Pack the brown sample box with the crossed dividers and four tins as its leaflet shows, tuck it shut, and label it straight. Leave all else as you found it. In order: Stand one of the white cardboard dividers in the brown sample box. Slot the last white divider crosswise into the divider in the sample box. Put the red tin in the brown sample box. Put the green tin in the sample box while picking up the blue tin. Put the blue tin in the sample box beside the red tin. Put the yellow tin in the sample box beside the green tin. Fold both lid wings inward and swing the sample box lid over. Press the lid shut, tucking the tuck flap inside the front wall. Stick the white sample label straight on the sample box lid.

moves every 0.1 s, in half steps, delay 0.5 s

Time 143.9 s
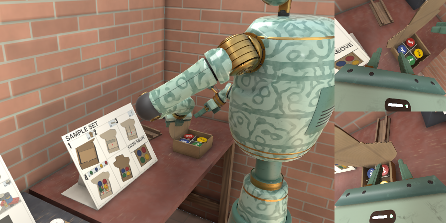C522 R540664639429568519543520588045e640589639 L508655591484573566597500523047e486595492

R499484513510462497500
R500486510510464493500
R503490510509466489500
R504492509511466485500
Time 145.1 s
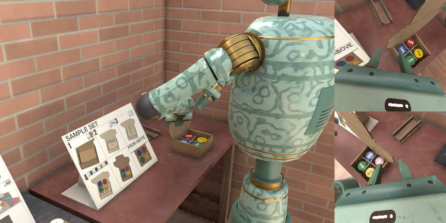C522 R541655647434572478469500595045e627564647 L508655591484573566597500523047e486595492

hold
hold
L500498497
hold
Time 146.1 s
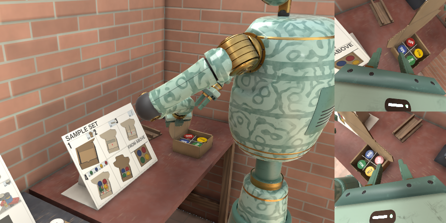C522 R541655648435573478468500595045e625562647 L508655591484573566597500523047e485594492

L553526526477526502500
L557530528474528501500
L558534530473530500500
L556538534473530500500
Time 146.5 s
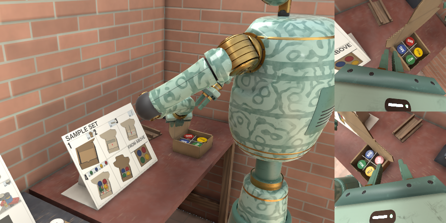C522 R541655648435573478468500595045e625562647 L509656591486574566598501520004e485594493

L549550541474530501500
L543562550474530501500
L535568556474528501500
L529568555478526501500
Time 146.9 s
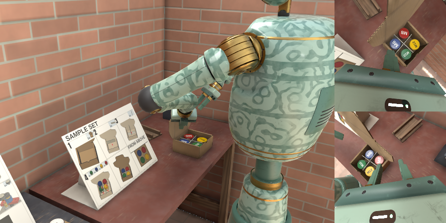C522 R541655648435573478468500595045e625562647 L518661597495583555600504503000e487592506

L523558543486520500500
L515544524490512500500
L506528508
L500516500
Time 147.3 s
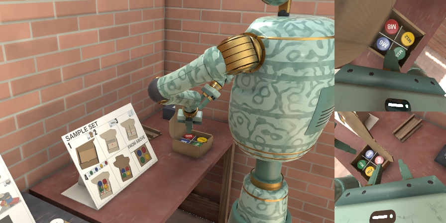C522 R541655648435573478468500595045e625562647 L528670604504591540599503483000e496591526

hold
hold
hold
hold
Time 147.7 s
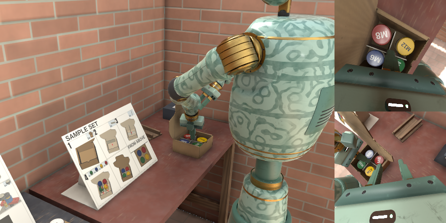C522 R541655648435573478468500595045e625562647 L533684615509596525594500466000e513595540

L498504497
L500504500
L503504505
L505504507
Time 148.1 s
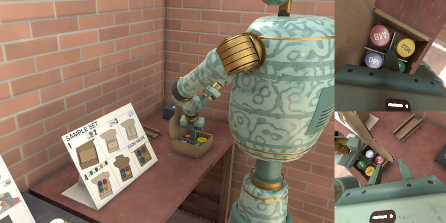C522 R541655648435573478468500595045e625562647 L534685615510596525594500466000e515596541

L503504505
R500500500 L502504503
L501502502
hold
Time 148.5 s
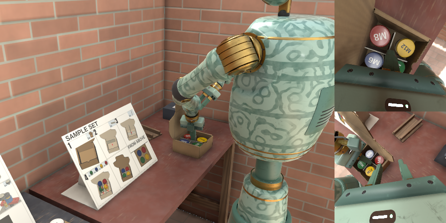C522 R541655648435573478468500595045e625562647 L534685616509596525594500466000e515596541

hold
L502496499
L500488497
L497470492503498500500
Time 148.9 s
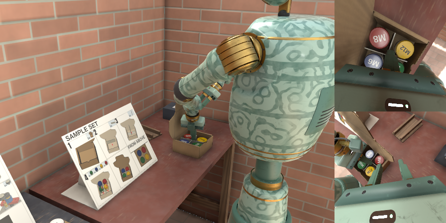C522 R541655648435573478468500595045e625562647 L534685617509597524594500466000e517596542

L496454483506494498518
L490448465511486495500
L485454447514478492535
L477464436519472492500
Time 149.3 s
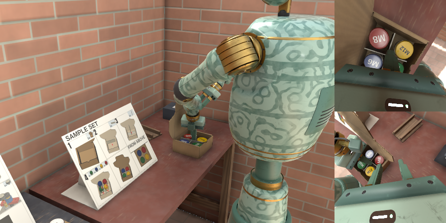C522 R541655648435573478468500595045e625562647 L535685617509597524594500466000e517596542

L468470434523470491500
L456472438525470494500
L446470445525468497500
L438462458524468500500
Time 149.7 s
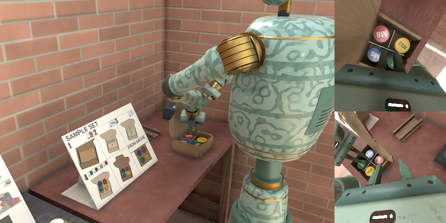C522 R541655648435573478468500595045e625562647 L533676612509595531596500473032e506592537

L432458467527470503500
L432454477526472506500
L435452485523474505500
L454462494518482504500
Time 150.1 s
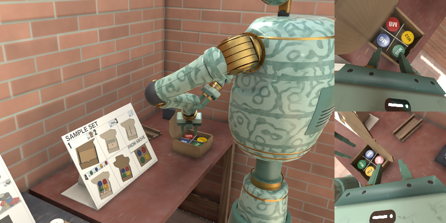C522 R541655648435573478468500595045e625562647 L526669599505588547600498493047e491592518

L472478498511490505500
L487490499506494501500
L493494500503496500500
hold
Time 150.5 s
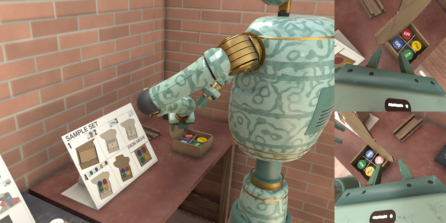C522 R541655648435573478468500595045e625562647 L513660593492578562599500514047e486593499

L499498498
hold
hold
R495508496 L499506506
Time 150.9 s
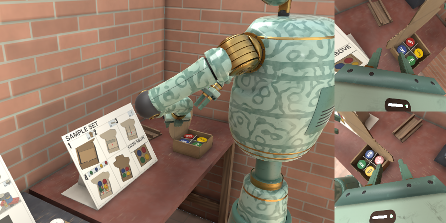C522 R541655648435573478468500595045e625562647 L507656592486573567598500521047e485593494

R485516493 L496516515
R476530490 L495530528
R467540489 L494538536
R469542488500502500500 L494536536
R475534489500502500486 L496530530500500500486
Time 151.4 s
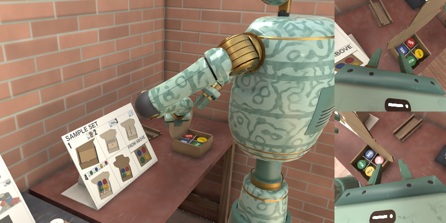C522 R541655648435573478468500595045e625562647 L507656592485573567598500521047e485593493

R486518490 L502518516
R496508491501500502483 L508508504500500500487
R505502489 L513500498
R509502481500500500490 L519500499500500500490
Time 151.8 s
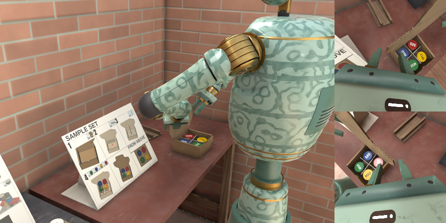C522 R535662645436573478467500595045e620568645 L505663598485573567598500521047e487596498

R511500480499500498489 L523500498500500500490
R509500481500502500500 L524500500500498500493
R504500482500506500497 L523498501500494500496
R504500482500514500500 L517500500500488500500
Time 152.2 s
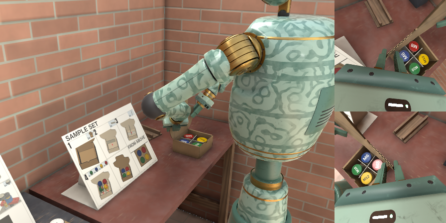C522 R533666644435573478468500595020e617573643 L506666601485573567598500521021e489598502

R502500486500524500505 L517498500500478500500
R501500484500532500500 L514498502500470500500
R502500486500538500500 L513498505500466500500
R502500486500540500500 L513498505500466500505
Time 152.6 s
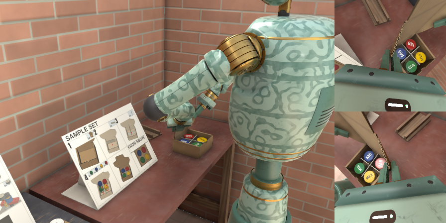C522 R535666640435573479469500595006e619572643 L510666601485573566598500522006e491599502

R501498487500540500500 L514498502500464500500
R501498487500540500500 L514498502501464502506
R502498489500536500500 L516498506501470502500
R503498490500528500500 L517498507500476500509
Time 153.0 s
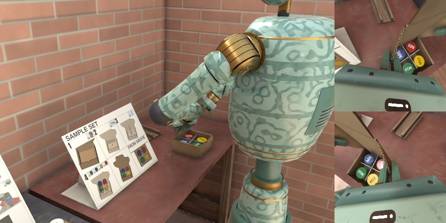C522 R535666638432573491487500599010e622572644 L513666601474573563592500538007e495604504

R501498492500518500500 L517498510500484500500
L514498510500492500500
R500500497500504500500 L509498506
L505498504
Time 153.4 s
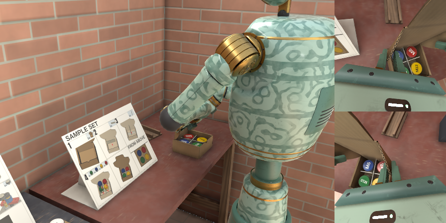C522 R536666636433573510515500599009e624576644 L515666602459573554580501560019e505611508

hold
hold
hold
R500498500500500500497 L500498500502500499512
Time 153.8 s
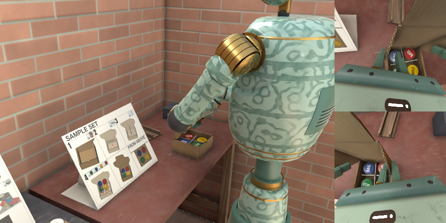C522 R536666635434573518526500597009e624578643 L518666604454573550574501567028e511614512

hold
R500498500500500500497
hold
hold
R500500500500502503500 L503500500501500502500
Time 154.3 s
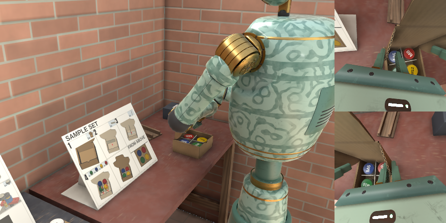C522 R536666634434573518527500596009e624578643 L518666604454573550574501567028e512614512

R500500497501510504500 L508500501501506502500
R501500494502518506506 L514500502504512502500
R502502489501524509500 L520500503505518504500
R504506485503530515500 L524502503505524504500
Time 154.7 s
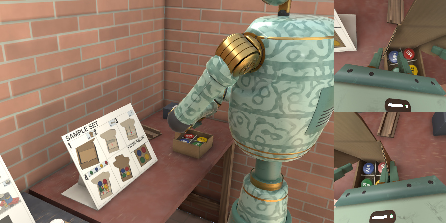C522 R536666634435574518526499596003e623578643 L518666604454573551574500567041e512614512

R507510483506530518500 L527504500505526504500
R511514480508528521500 L529508499504524502500
R513520481510520525500 L528512498503520500500
R516526481512512528500 L528518495502514499500
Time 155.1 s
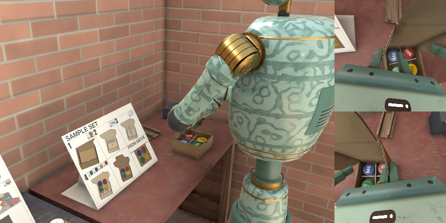C522 R536666634435572522531499595003e624581642 L519666604455573552576500565041e511614512

R517528483516504530500 L525520490
R517530486520498528500 L521522485
R516528488519494523500 L516518471500502500500
R513522491516492516500 L517510451
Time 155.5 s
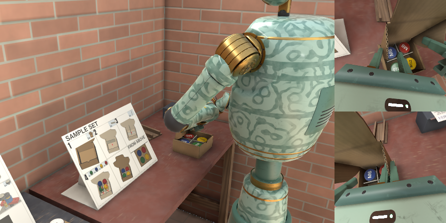C522 R537667632433563539550500586003e628593636 L524667604462569561585500552041e508613510

R510516493511494509500 L514500429500500500497
R508512494508496504500 L510488410500500500497
R508514494505498504500 L503470417497500500497
R508516494507498507500 L494450440493498497500
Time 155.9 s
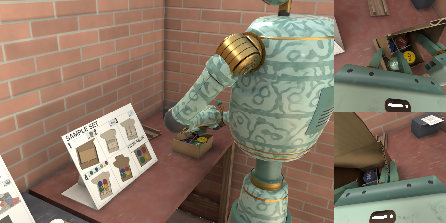C522 R540672629423539551556503582003e633605627 L529672602468569564589500545041e509614508

R508518494509498509500 L484430474490496497497
R507518495506498508500 L476412505488496494500
R505514494503500505500 L476404529485496493497
L484406546483496493500
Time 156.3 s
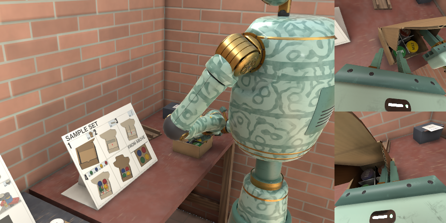C522 R542674628418525551552501585003e633609623 L532672589468570565590500544037e507616497

L500424559481496491497
L518448571483496490500
L534478576484496492497
L545504574485496493500
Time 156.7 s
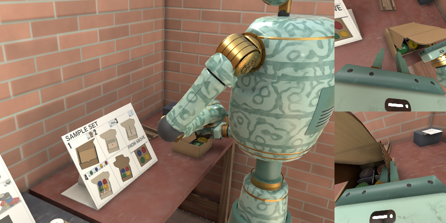C522 R543677628415516551551500586003e632612619 L530658581470574560589499546032e502613491

L543518560488496494497
L531516540492498496500
L517510520496500498497
L507504507
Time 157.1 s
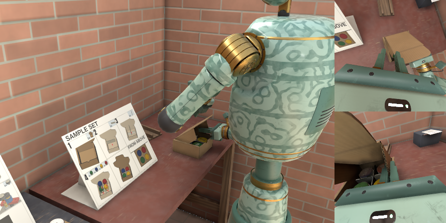C522 R543677627415514552552500585003e632613618 L529644591473582551588500548026e504611507

L503500500502500499497
hold
L499500498500500500497
hold
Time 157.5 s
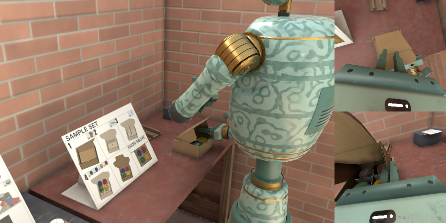C522 R543677627415514551552500585003e632613618 L537645606476588541586500551020e513610522

L500500500500500500497
hold
R503504498499498498490 L502502499500500500494
L505504497
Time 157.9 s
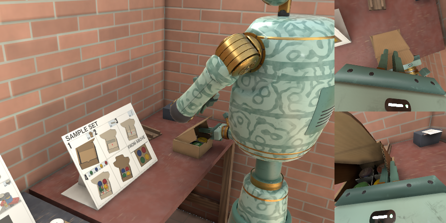C522 R543677627415514551552500585003e632613618 L539646607476588541586500550014e514610523

L513512494
L520522491
L526534489
L531542488
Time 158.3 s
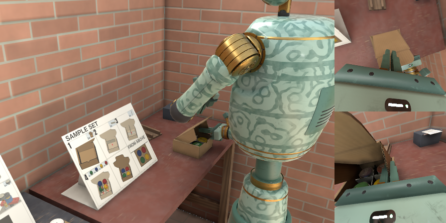C522 R543677627415514551552500585003e632613618 L538646607476588541586500550005e514610524

L530548491
L524550495
L518556497
L513558498
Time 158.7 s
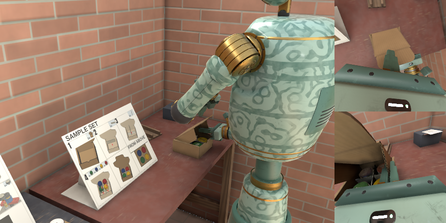C522 R543677627415514551552500586003e632613618 L541648606476588541586500550000e515611523

L504552499
L492542503
L488542504
L482540506
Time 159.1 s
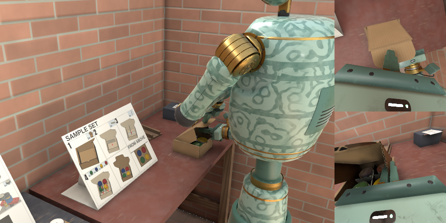C522 R543678627415514551551500586003e632614617 L546658604476588541586500551000e519614522

L486532505
L493518500
R500502503500500500500 L498502501500500500514
R500502503 L500502503502500499505
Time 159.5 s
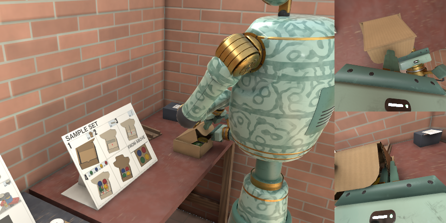C522 R544679627415512551551499586003e631614616 L547665604475587542586500550000e520614521

L496504501500500500500
hold
L498504501
L498502501
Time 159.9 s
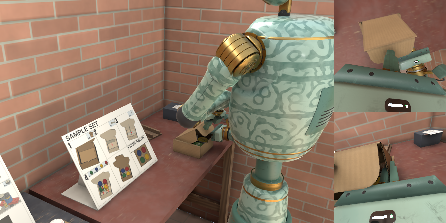C522 R543679628415513551551498586003e631614616 L547665604475587543586500550000e520614521

L500496500496500498500
L496486501495502496500
L487474502495502496500
L470468506
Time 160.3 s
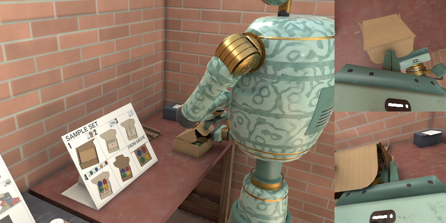C522 R543679628415511551551499586003e631615616 L547665605475586544587500550000e520614521

L453470514497500500500
L447482518
L446496521
L454510518
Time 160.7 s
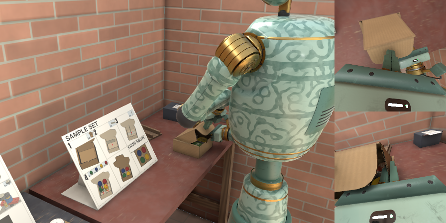C522 R543679628415512551551498586003e631614616 L548664604477588542587500550000e519614522

L466516514
R502500499500500500514 L480516509
R502500499500500500509 L491510504
R500500500 L497504500
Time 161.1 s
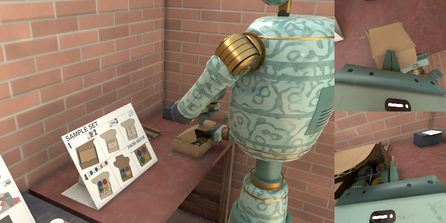C522 R543679628415512551551498586003e631614616 L539658607478589540587500549000e515611522

hold
R497496500500500503500
R497494500502500506500 L500500500
R500494500503500508500
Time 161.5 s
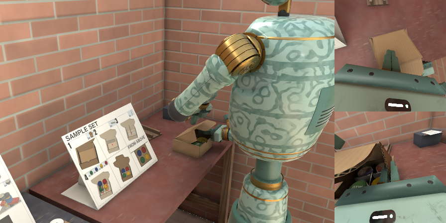C522 R543679628415512551551498586016e631614616 L532661610478589540587500549000e512609523

R500494500504500509500
R498494501505500507500
R499496498502500503500
R500498500501500502500
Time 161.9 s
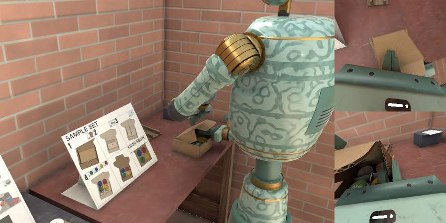C522 R543679628415512551551499586012e631615616 L531662610477589540587500549000e512609523

R500498500
hold
R500498500500500500489
hold
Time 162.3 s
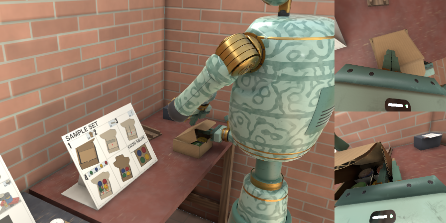C522 R543678628414505551551500586012e630616614 L531662610477589540587500549000e512609523

hold
hold
hold
hold
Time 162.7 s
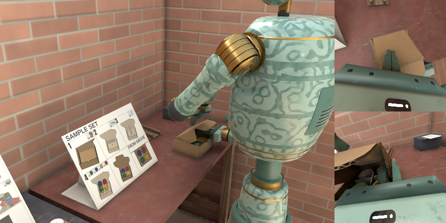C522 R543677628414504551551499586012e630616614 L531662610477589540587500549000e512609523

hold
hold
R502500499500500500516
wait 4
R503502498500500503500
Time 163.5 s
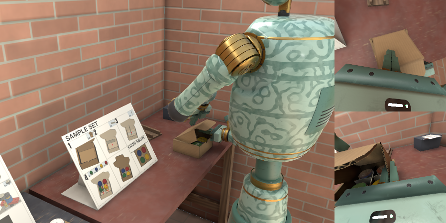C522 R543677628414505551551499586003e630616614 L531662610477589540587500549000e512609523

R507504495
R507506493501500504500
R508506494
R507504495
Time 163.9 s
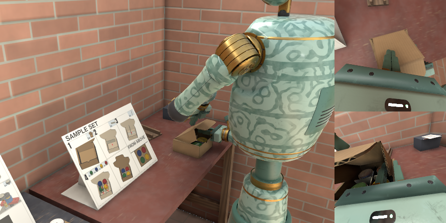C522 R543677628414505551551499586019e630616614 L531662610477589540587500549000e512609523

R503502498
hold
hold
R500500500500500500482
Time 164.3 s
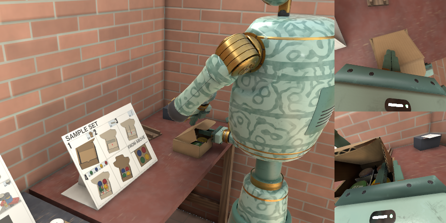C522 R544679627414502551551500586019e630617612 L531662610477589540587500549000e512609523

hold
hold
hold
hold
hold
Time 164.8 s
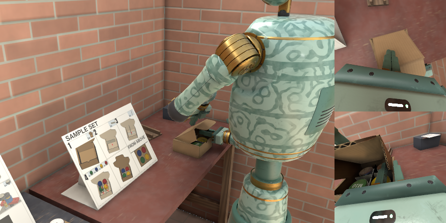C522 R545679627414502551551500586019e630617611 L531662610477589540587500549000e512609523

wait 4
L510494497
L523486494501500502500
L541478488
L553476485
L561488479
L559504476
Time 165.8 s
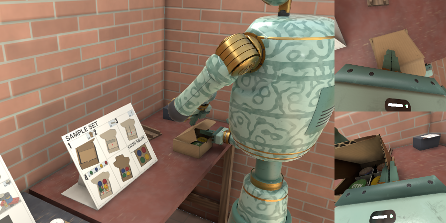C522 R545679627414502551551500586002e630618611 L531662610477589540587500549000e512609523

L547522476
L534538483
L517550490500500500500
L505552497
